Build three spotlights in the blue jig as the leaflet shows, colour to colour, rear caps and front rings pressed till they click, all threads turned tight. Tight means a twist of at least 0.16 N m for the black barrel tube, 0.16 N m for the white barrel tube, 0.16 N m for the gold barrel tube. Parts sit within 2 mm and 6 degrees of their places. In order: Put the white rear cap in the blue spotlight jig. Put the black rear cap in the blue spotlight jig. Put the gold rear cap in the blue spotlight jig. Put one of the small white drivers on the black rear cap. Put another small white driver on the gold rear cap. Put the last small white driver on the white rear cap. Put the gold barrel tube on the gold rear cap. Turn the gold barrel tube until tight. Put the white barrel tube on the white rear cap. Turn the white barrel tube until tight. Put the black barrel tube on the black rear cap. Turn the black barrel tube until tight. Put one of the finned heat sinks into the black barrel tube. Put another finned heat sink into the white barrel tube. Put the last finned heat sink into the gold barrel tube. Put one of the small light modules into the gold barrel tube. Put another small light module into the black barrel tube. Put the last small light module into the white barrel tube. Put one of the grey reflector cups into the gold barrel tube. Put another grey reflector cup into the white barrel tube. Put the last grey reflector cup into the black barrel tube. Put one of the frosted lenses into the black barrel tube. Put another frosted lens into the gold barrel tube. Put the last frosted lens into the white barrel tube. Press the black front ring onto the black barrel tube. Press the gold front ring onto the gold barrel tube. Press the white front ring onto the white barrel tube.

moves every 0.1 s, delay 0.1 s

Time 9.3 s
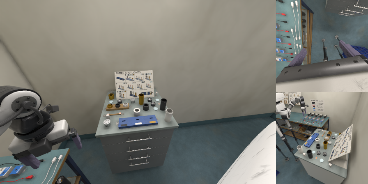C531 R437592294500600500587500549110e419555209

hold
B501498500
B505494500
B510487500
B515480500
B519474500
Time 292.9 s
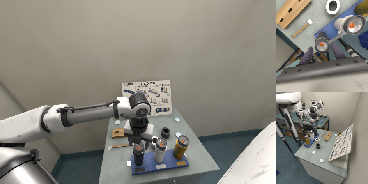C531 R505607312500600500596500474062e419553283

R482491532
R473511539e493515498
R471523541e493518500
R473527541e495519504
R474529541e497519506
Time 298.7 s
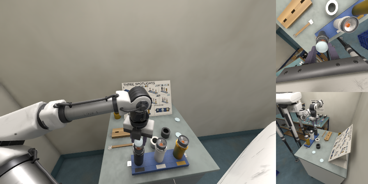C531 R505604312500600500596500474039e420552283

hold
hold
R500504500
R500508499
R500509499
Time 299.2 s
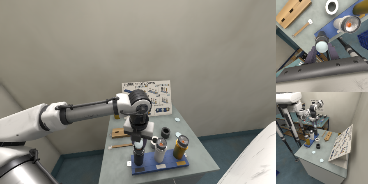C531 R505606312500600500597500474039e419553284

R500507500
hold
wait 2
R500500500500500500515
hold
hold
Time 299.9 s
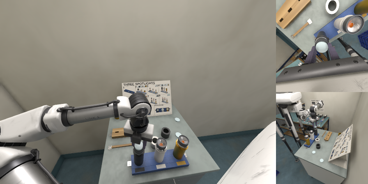C531 R505609311500600500596500474039e419554284

hold
hold
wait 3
R500488500
R502476502
R510474509
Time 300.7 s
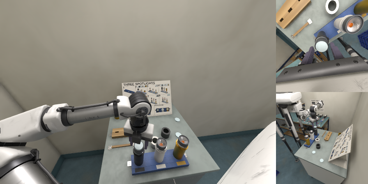C531 R505607311500600500596500474054e419554284

R519479518
R528493527e525499539
R535506532e530506547
R537515534e532503542
R536518534e532511541
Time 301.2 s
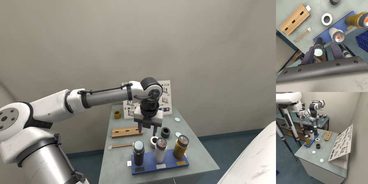C531 R519600324500600499596500474054e434550303

R536520533e532521541
R536521533
R536521533
R536520533
R535520533
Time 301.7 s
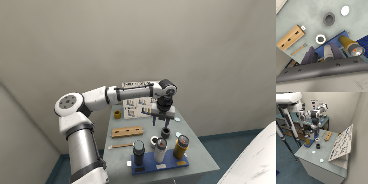C531 R536610340499600499596500474054e449557319

R535520534e536510521
R535521534e538510519
R535520533e538512517
R535520533e539514515
R535520534e541515513
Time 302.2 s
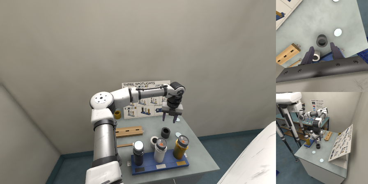C531 R557622360499600499596500474054e475565332

R536521534e542515510
R536521533e545515508
R535520532e545516505
R533520532e546516502
R528521527e542516500
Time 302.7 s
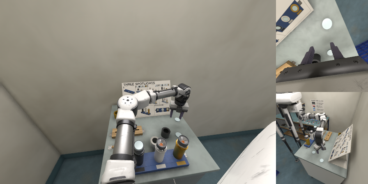C531 R575632376499600499596500474054e495572336

R522523521e534516498
R514522514e522514498
R507519508e511511499
R502512504
hold
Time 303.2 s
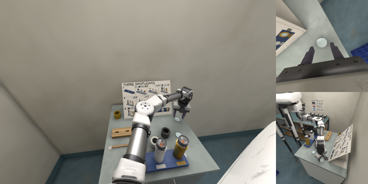C531 R586643386499600499596500474054e511580335

hold
hold
R499508500
R499515500
R500515500
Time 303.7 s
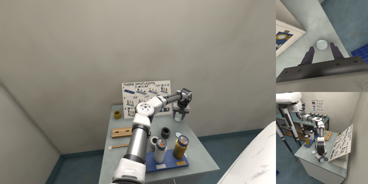C531 R585646386500600500596500473054e511581336

R500509500
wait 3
R500500500500500500460
R500500500500500500460
R500500500500500500460
hold
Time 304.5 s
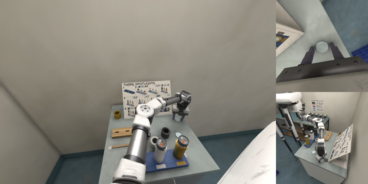C531 R585650386500600500596500473054e511584336

R500500500500500500460
R500500500500500500460
hold
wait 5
R500489498
R498477495
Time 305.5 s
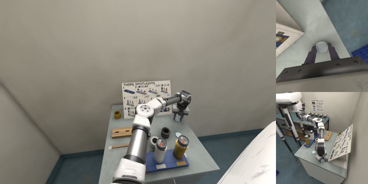C531 R585648386500600500596500473039e511583335

R494470485e482481501
R490470474e472478501
R487470466e468478500
R486470462e469480499
R485471460e470479497
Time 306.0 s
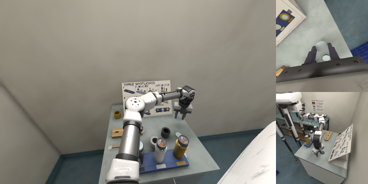C531 R580631372500600501596500474039e497571336

R485471459
R485471459499500500500
R485470460
R485470460e478480492
R485470459e480479491
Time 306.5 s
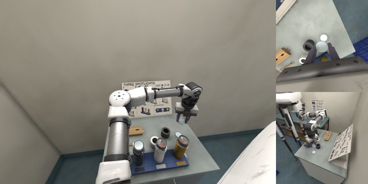C531 R571615350500600501596500473039e482561333

R485471459e482479490
R485471459
R485473459
R485477459
R486489462
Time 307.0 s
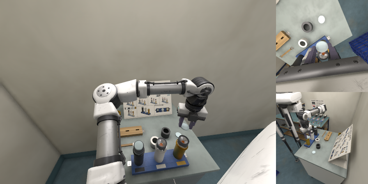C531 R564602330500600501596500474039e475552328

R489501468
R493511480
R497515491
R499511498e498502500
hold
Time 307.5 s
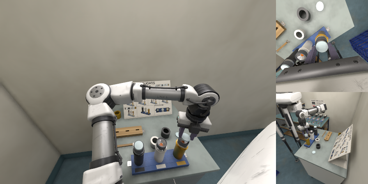C531 R559605318500600500596500474039e470552326

hold
hold
R499504501
R498508501
R499509500
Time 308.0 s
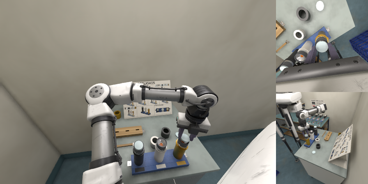C531 R559606319500600500596500474039e469552326

R500507500
hold
R500501500
hold
hold
R500500500500500500515
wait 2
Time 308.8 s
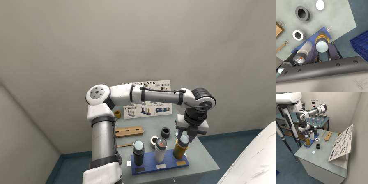C531 R559608319500600500596500474039e469553327

hold
hold
hold
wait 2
R500487501
R502477504500502500500
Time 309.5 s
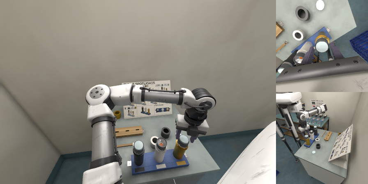C531 R559608319500600500596500474054e469552326

R508486517500507500500
R515503532500513500500e515508508
R518520540500517500500
R519530540500520500500
R518536538501521500500
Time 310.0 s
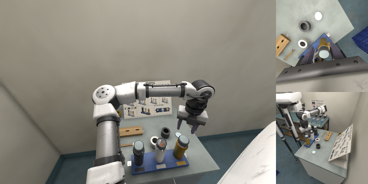C531 R564606331500600500590500457054e474556329

R516540535501519500500e517525510
R514544531501515500500e515524508
R512546526501511500500e513525507
R509544519501507500500e508524505
R506540512501504499500e507522504
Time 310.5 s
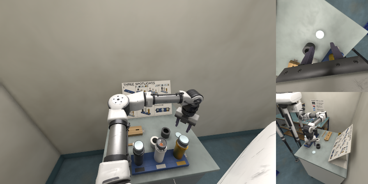C531 R573628348499600499573500431054e484570335

R503533506e501517502
R501524502e500510501
R500513501e502507501
Re500502500
R500500500500500500500
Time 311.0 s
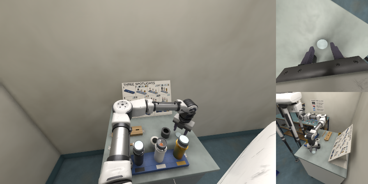C531 R575644352500600500570500429054e486578336

hold
hold
hold
R500508500
R499515499
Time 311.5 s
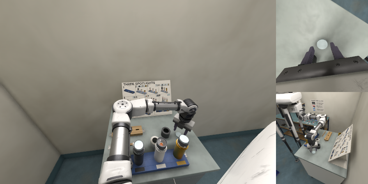C531 R575643352500600500570500429054e486577336

R500514499
R500509500
R500504500
hold
R500500500
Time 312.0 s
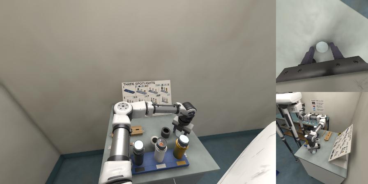C531 R575649351500600500570500429054e486581336

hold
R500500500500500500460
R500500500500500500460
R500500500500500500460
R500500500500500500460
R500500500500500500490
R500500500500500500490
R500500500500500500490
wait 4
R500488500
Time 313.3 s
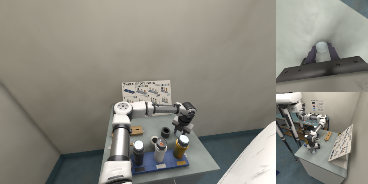C531 R575649351500600500570500429039e486581336

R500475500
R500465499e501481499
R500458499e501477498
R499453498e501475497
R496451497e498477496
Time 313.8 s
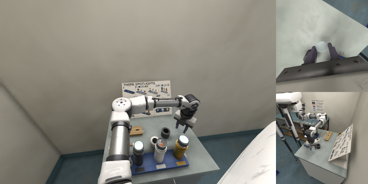C531 R574632351500600500570500429040e485574336

R490452492500500500490e491476494
R483456485500500500490e483476492
R475463478499500500490e476480491
R470470474e470486490
R466477472e467489488
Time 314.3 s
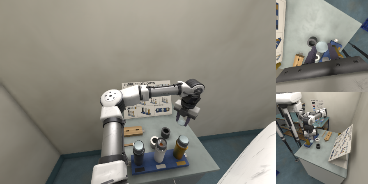C531 R564608342501600500570500429039e474560331

R464482470e465490486
R463485468e464493485
R462488468e464496483
R462491468e464499482
R463494469e465501481
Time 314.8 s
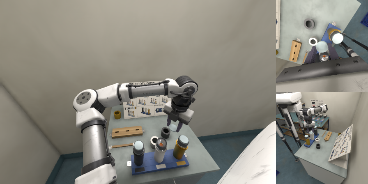C531 R544599325501600501570500429039e454557322

R468501473e470504483
R474509478e475508486
R484515486
R492517494
R498512498
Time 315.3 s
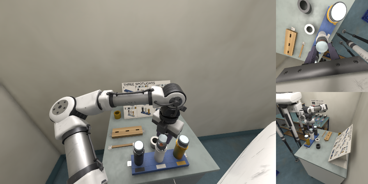C531 R532603316500600500570500429039e443559316

hold
R500500500
hold
R500500500
R501504500
R501508500
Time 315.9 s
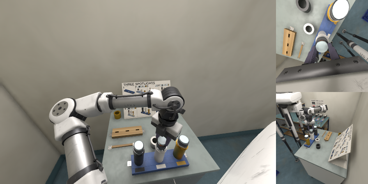C531 R532606315500600500570500429039e442561316

R500508500
R500506500
R500504500
hold
hold
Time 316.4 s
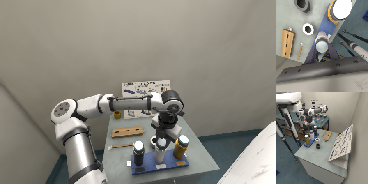C531 R532609315500600500570500429039e442563316

hold
R500500500500500500515
hold
hold
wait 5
R500487500500500500517
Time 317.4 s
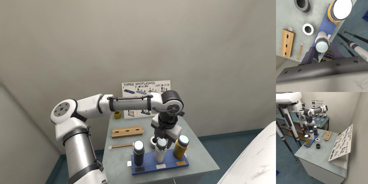C531 R532609315500600500570500429054e442563316

R502477503
R509482517
R516494531e518494510
R520510539
R521522541
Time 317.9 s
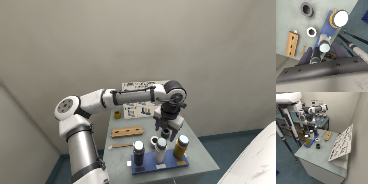C530 R536602322500600500570500429071e447559318

R521529541
R520531540
R519534537501500500500e521515514
R517536534e519515512
R513536527e516517510
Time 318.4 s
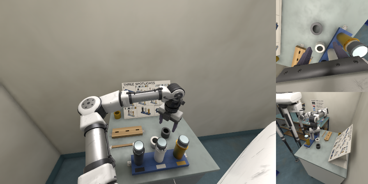C531 R548619345500600499570500429071e461569328

R509534519e510517507
R506529511
R503522505
R501513502
hold
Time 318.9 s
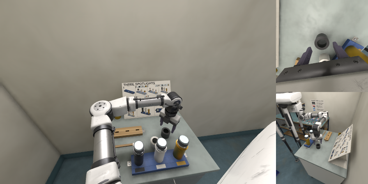C531 R552633353500600499570500429071e464576331

hold
hold
R500509499
R500518499
R499522500
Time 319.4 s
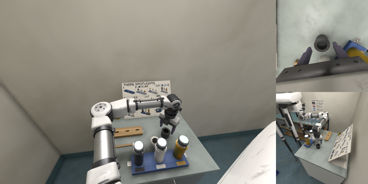C531 R552637353500600500570500429071e464577331

R499521500
R500516500e499505500
R500510500
hold
hold
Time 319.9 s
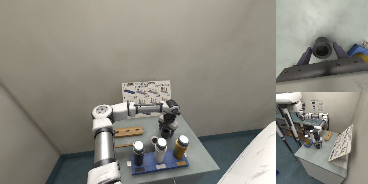C531 R552645353500600500570500429071e464581331

hold
R500500500500500500460
R500500500500500500460
R500500500500500500460
R500500500500500500460
R500500500500500500460
R500500500500500500490
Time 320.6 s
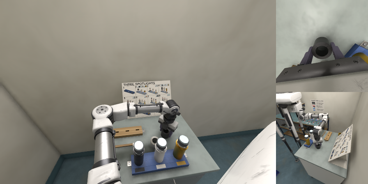C531 R552645353500600500570500429057e464581331

R500500500500500500490
R500500500500500500490
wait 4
R500487500
R500473500
R500461499
R499455498e500475497
R494451494e495472494
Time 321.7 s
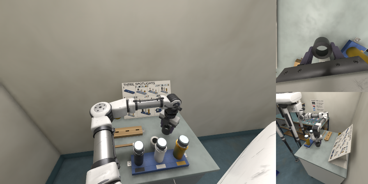C531 R551632353500600500570500429057e463577331

R487450488e489475491
R480454482e480478487
R474460477e476481484
R469465473e471485481
R466469470e470488479
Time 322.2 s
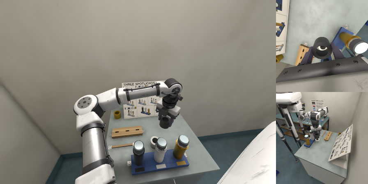C531 R541608344500600501570500429057e456564325

R464473469e467490476
R463477468e468493474
R462479467e466494470
R461481466499501500500e464484459
R460486467e464488456
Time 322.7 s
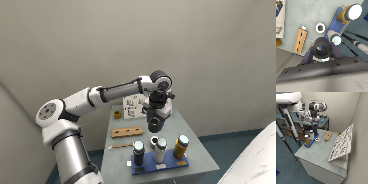C531 R521594327500600501570500429057e438559311

R460493470e466501459
R468506474e471500460
R478518479e478500466
R489522487e486506481
R496521494
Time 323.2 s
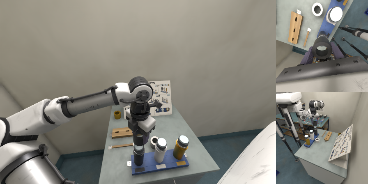C530 R505596313500600500570500429057e421556289

R499513499
hold
hold
hold
R501504500
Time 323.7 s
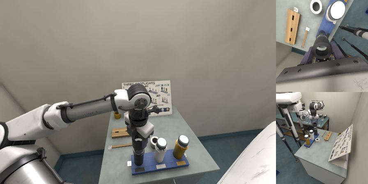C531 R505601312500600500570500429057e419559287

R501507500
R500508500
R500508500
R500509500
R500511500
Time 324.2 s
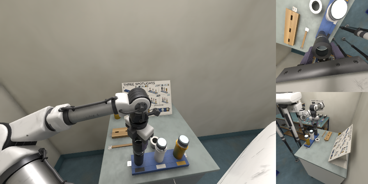C531 R505605312500600500570500428057e419560288

R500512500
R500512500
R500510501
R500509500
R500507500
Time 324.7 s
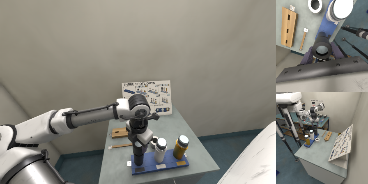C531 R505611312500600500570500428057e418564288

R500507500
R500507500
R500507500
R500509500
R499511500
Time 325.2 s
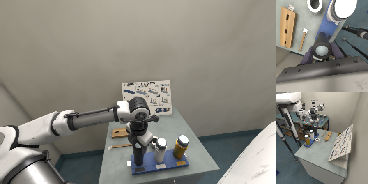C530 R505613312500600500570500428057e418565289

R499511501
R499510500
R499504500500500501500
R500499500e501493499
R500497500e500494499
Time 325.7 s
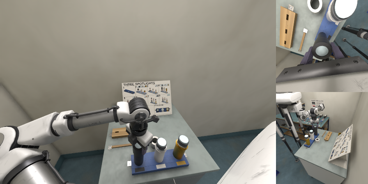C531 R505613312501600500570500429057e418565289

hold
hold
R500500500500500500500
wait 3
R500500500500500500515
hold
hold
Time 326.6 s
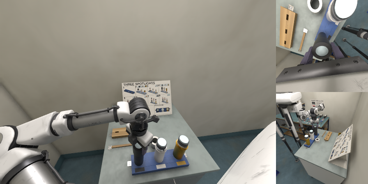C531 R505613312501600500570500429057e418564288

hold
hold
hold
R500487500
R500473501
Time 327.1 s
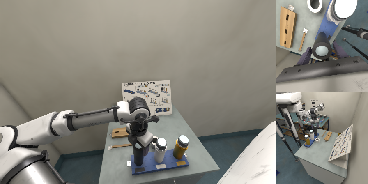C531 R505613312501600500570500429072e418564288

R499465505
R497464511499501501500
R488476523499502501500
R479493535500503500500e497497492
R475507541500503500500e496496489
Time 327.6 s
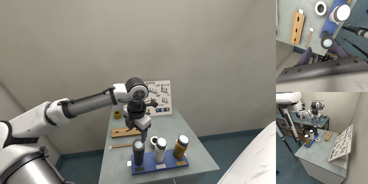C531 R501597320500600500569500427072e419559289

R475514543500503500500e497504497
R477519544501504500500e498514505
R477521544501504500500e499517508
R477521543501504501500e501516510
R478520542501505501500e502515511
